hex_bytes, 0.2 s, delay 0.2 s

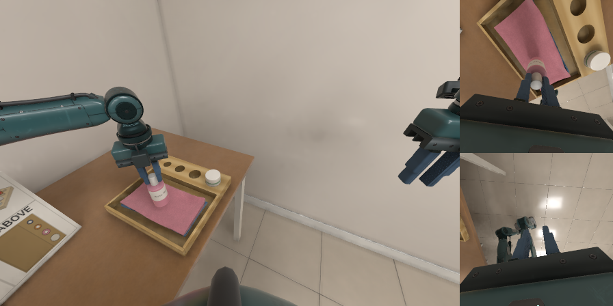R 345 220 214, -1 100 0, 99 1 -15, 26. L -214 337 324, 0 100 0, 94 0 35, 21. Base. Camera 504, 0 61 79, 100 0 0

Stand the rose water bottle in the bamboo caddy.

800800800800800800C378F39107FF800800800E27800800800
